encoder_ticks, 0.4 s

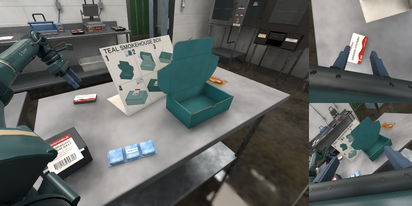R joints 88 44 -25 131 -96 85 61, 364 -100 407, 67 67 -31, 58 -74 -33, 110. L joints 86 78 -69 41 -76 96 -78, 417 662 108, 32 -32 -89, -69 -72 1, 49. Torso joints 318. Base. Head 31 36. Camera 105 46 412, 69 42 -58, 52 -85 0
3054,2551,1763,3544,953,3015,2747,110,3028,2939,1258,2516,1178,3144,1155,49,318,0,0,2048,2405,2452

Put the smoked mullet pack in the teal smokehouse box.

3054,2551,1763,3543,953,3014,2747,110,3050,2895,1259,2414,1145,3156,1108,82,318,0,0,2048,2405,2452
